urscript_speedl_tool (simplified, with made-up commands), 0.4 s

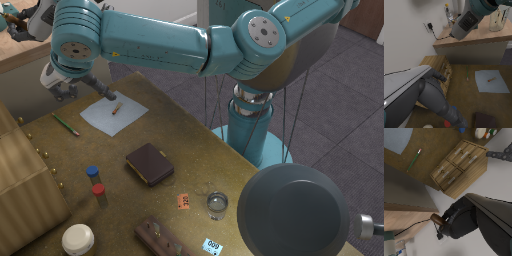R -394 391 704, -86 24 45, -26 56 -79, 11, tips 15 32 125, 22 57 126, 4 58 125. L -221 448 515, 22 94 28, 97 -18 -16, 71, tips 15 12 123, 15 -105 124, 7 -43 74. Camera 714, -1 72 69, 100 1 0

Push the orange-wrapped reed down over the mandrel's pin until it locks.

right: speedl(in_tool([0.000, 0.000, 0.000, 0.00, 0.00, 0.00]), a=5)
right: rq_move(255)
right: set_thumb([0.000, 0.000, 0.000])
right: set_index([0.000, 0.000, 0.000])
right: set_middle([0.000, 0.000, 0.000])
left: speedl(in_tool([0.022, -0.015, 0.041, 0.01, -0.06, 0.01]), a=5)
left: rq_move(115)
left: set_thumb([0.000, -0.040, 0.003])
left: set_index([0.000, 0.033, 0.004])
left: set_middle([0.000, 0.000, 0.000])
